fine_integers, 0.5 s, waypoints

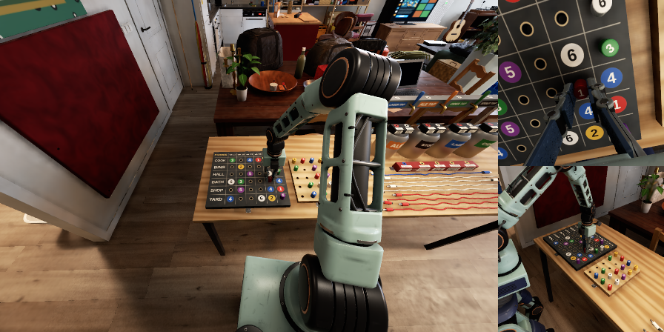R 503 98 852, 0 0 -100, 15 -99 0, 21. Base. Camera -4 144 1536, 64 8 -77, 12 -99 0
50313,9777,85173,31288,2359,-39,2066,0,0,0

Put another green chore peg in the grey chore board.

50338,9766,85940,31279,2359,-53,3585,-3,-4,0
